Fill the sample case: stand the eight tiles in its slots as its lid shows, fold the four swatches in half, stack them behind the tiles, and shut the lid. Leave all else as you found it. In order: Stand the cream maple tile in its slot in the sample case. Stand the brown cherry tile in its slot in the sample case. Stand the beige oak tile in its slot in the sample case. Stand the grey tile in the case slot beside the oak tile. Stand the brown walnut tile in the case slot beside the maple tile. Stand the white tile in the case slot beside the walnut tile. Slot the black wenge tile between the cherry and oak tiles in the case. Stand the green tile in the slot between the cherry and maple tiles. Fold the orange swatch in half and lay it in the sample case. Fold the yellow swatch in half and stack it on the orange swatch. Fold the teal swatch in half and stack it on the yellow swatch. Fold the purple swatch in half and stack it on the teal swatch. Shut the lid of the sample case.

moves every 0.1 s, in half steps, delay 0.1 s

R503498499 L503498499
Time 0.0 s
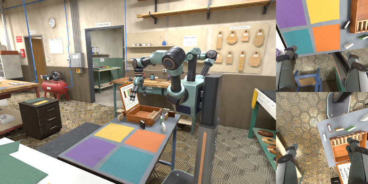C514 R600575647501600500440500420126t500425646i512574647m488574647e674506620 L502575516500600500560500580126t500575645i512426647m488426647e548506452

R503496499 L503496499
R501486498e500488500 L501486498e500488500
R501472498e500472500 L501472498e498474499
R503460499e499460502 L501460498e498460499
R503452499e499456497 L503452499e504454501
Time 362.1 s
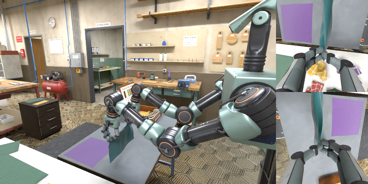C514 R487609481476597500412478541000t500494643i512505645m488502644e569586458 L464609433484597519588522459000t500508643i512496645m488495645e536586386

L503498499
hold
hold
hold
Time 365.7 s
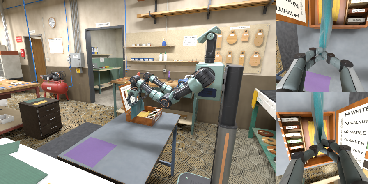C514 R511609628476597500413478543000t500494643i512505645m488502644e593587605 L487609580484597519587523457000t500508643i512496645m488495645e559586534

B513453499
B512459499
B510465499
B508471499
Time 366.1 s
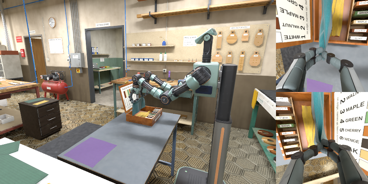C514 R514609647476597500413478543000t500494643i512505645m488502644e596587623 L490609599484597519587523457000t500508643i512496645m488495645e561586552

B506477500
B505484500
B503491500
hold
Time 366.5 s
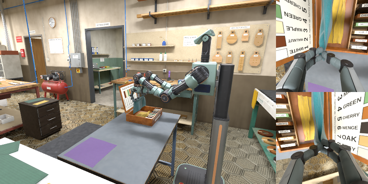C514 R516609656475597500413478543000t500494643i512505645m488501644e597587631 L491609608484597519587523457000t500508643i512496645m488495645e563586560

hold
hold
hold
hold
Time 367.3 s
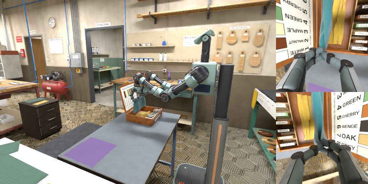C514 R515609656476597501413478543000t500494643i512505645m488501644e597586631 L491609608484597519587523457000t500508643i512496645m488495645e563586560

hold
hold
hold
hold
hold
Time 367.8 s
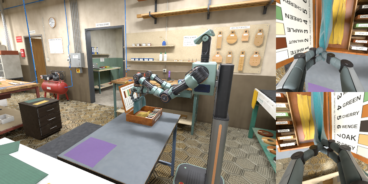C514 R515609656476597501413478543000t500494643i512505645m488501644e597586631 L491609608484597519587523457000t500508643i512496645m488495645e563586560

hold
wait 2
R494510506499498502500 L496510507502500501500
R486522517501498504500 L489522513503498503500
R483530522501498504500 L486530517503498503500
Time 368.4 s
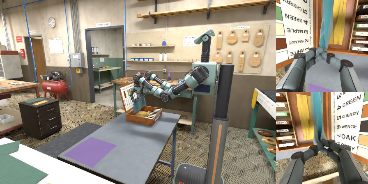C514 R514611658474597500413477543000t500494643i512505645m488501644e597586632 L490611609484597520587524457000t500508643i512496645m488495645e563586560

R483530520501498504500 L488530517503498503500m500507497
R486528517499498504500 L489528513
R490528512499498504500 L493528510504500501500
R493528508 L494528506
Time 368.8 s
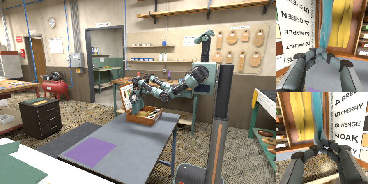C514 R510617661472596500413475541000t500494643i512505645m488501644e598586635 L487617613482596522587526459000t500508643i512496645m488495645e562586559

R494528505 L495528503
R493522502 L493522502
R491518503 L491520503
R490516505 L488516505
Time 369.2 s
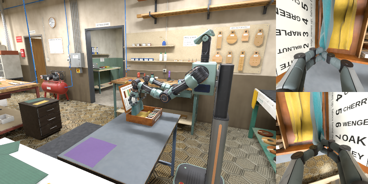C514 R508623662472596500413475541000t500494643i512505645m488501643e598586636 L485623614482596522587526459000t500508643i512496645m488495645e561585559

R490514505 L488514505
R492514504 L491514503
R497516501 L497514501
R504518499 L505518497
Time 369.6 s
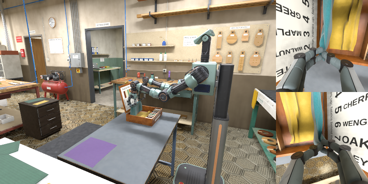C514 R506627663472596500413475541000t500494643i512505645m488501643e597585637 L483627615482596522587526459000t500508643i512496645m488495645e560584559

R509518497 L510518495500500500500
R514518494501500498500 L514518494499500497500
R517518493499500497500 L517518493
R518518491499500497500 L518518491497500497500
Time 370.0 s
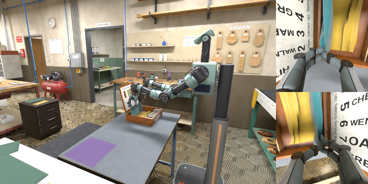C514 R508631663473596499412476541000t500494643i512505645m488501643e599587637 L485631614483596522588525459000t500508643i512496645m488495645e561586558

R520520490497500495500 L520520490497500495500
R520518490497500495500 L520518490497500495500
R522520490497500495500 L521520488497500495500
R523520488498500493500 L523520488497500495500
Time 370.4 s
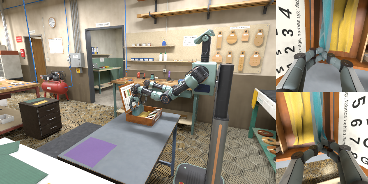C514 R512635661476597498412479542000t500494643i512505645m488501643e601590635 L489635612487597520588521458000t500508643i512496645m488495645e564589557

R523522488498500493500 L525520489498500493500
R525522489496500492500 L525524489496500492500
R524522491 L523522488495500494500
R514512494499500497500 L515514492
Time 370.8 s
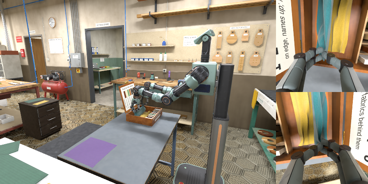C514 R516640659480598496411484542000t500494643i512505645m488501643e603592634 L494640610491598518589516458000t500508643i512496645m488495645e566591557

R508506496
L501498498501500498500
hold
L501498498500500500500
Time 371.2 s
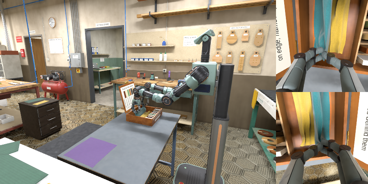C514 R517641658481598496411485542000t500494643i512505645m488501643e603593634 L494641610492598517589514458000t500508643i512496645m488495645e566591556

hold
hold
hold
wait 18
R510508495499500497500 L510508495499500497500
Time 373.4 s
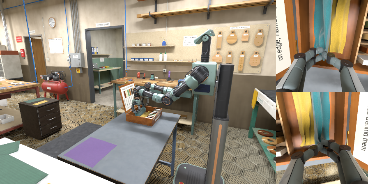C514 R517641658481598496411485542000t500494643i512505645m488501643e603593634 L494641610492598517589515458000t500508643i512496645m488495645e566591556

R519518492497500495500 L518518491497500495500
R525524489496500492500 L523524488497500495500
R522522490498500493500 L522522490497500495500
R523524488497500495500 L522524490497500495500
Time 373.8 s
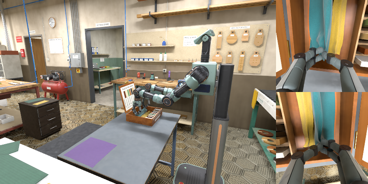C514 R521646657485599494410489543000t500494643i512505645m488501643e604594633 L498646608496599516590511457000t500508643i512496645m488495645e568593556

R523524488497500495500 L522524490498500493500
R522524490497500495500 L523524488498500493500
R522522490498500493500 L520522490497500495500
R520522490498500493500 L520522490497500495500
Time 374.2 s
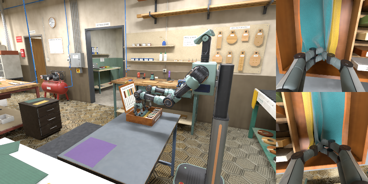C514 R525651655489599492410494543000t500494643i512505645m488501643e607596632 L502651606500599514590506457000t500508643i512496645m488495645e569595555

R519518492497500495500 L519520492497500495500
R517516493497500497500 L516516490497500495500
R517514493497500497500 L515514492497500495500
hold
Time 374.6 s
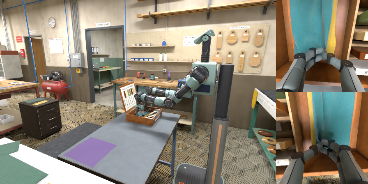C514 R528655653492599490410498543000t500494643i512505645m488501643e608598632 L505655604503599512590502457000t500508643i512496645m488495645e570596554

R505502497
L503498499
hold
Lm500506498
Rt500500499i500499499m500504500 Lt500498498i500500499m500500499
Rt500489502i500511501m500515503 Lt500510501i500488501m500489501
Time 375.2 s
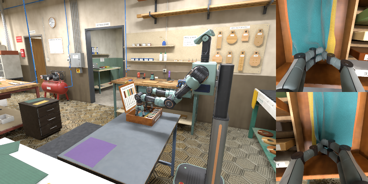C514 R529656653493599490410498543000t500494643i512505645m488502643e608598632 L506656604504599512590502457000t500508643i512496645m488495645e571596554

Rt500481503i500519502m500520503 Lt500517502i500480501m500481501
Rt500482503i500518502m500520503 Lt500518503i500481502m500482502
Ri500512501 Lt500511501
hold
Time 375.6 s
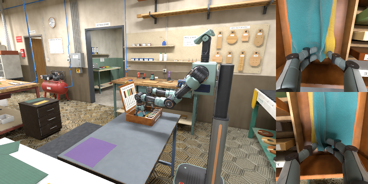C514 R529656653493599490410498543030t500475645i512523647m488523647e608598632 L506656604504599512590502457031t500525645i512477647m488477646e571596554

hold
hold
hold
hold
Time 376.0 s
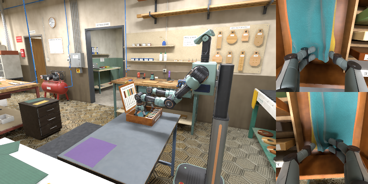C514 R529656653493599490410498543034t500474646i512525647m488525647e608598632 L506656604504599512590502457034t500526645i512475647m488475647e571596554

hold
R503496499 L500500500496500501500
R505494497 L499504502491500501500
R505492497 L499504504490500499500
R507490498 L499504504492500499500
R507486498 L499502502494500500500
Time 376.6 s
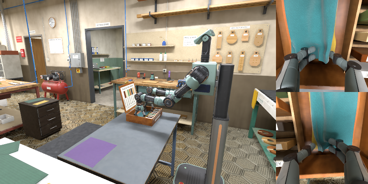C514 R529655653493599490410498543034t500474646i512525647m488525647e609598631 L505657605504600506590499457034t500526645i512475647m488475647e568593556

R506482495 L502502501t500502500i500497500m500497500
R504478495 L500498500
R503476497 L500498500t500504500i500496500m500496500
R503482499 L497498501m500497500
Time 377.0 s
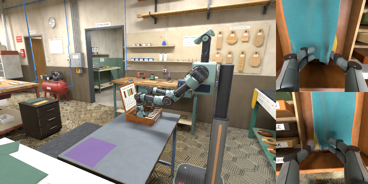C514 R530651652493599490410498543034t500474646i512525647m488525647e609599631 L505657605504600504590498457038t500528645i512473647m488473647e567592557

L497498501t500504501i500496500m500496500
L496496501
Lt500504500i500496500m500496500
L498498499t500504500i500496500m500496500
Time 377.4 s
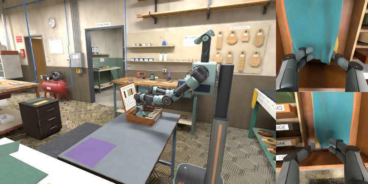C514 R530650652493599490410498543034t500474646i512525647m488525647e609598631 L504657606504600504590498457045t500532646i512469647m488469647e566591557

L497498501
L497498501t500503500i500496500m500496500
L497498501
L498496499t500502500i500498500m500498500
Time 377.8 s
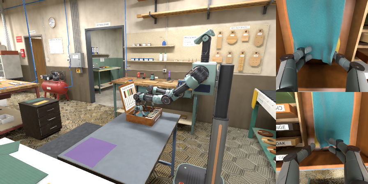C514 R530650652493599490410498543034t500474646i512525647m488525647e609598631 L503658606504600504590498457053t500536646i512465647m488465647e565590557

L501494498
L503488499501500503500
L503482499503500503500
L503474499503500503500
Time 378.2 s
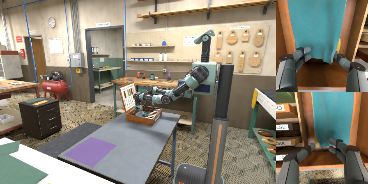C514 R530650652493599490410498543034t500474646i512525647m488525647e609598631 L502656606503600505590499457056t500537646i512464647m488464647e566591557

L503472497504500501500
L505470497
L503474499501500503500
L502482501
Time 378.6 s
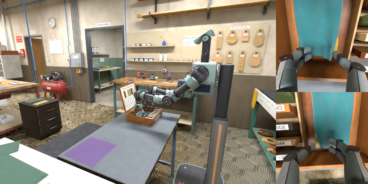C514 R530650652493599490410498543034t500474646i512525647m488525647e609598631 L503651606502600507590501457056t500537646i512464647m488464647e568592557

hold
hold
hold
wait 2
R497472501502500501500 L498472499504500501500
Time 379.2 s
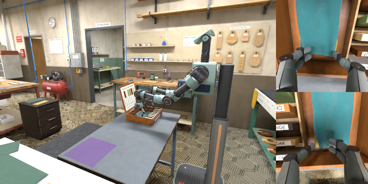C514 R530650652493599490410498543034t500474646i512525647m488525647e609598631 L502650606501600507590502457056t500537646i512464647m488464647e568592557

R493446502504500501500t500496500i500504500m500504500 L494446500506500502500t500496500i500504500m500504500
R484428503505500504500t500495500i500505500m500505500 L489430501508500502500t500495500i500505500m500505500
R482428503506500506500 L487430500507500504500t500495500i500505500m500505500
R477428505506500508500 L483428501506500506500t500497499
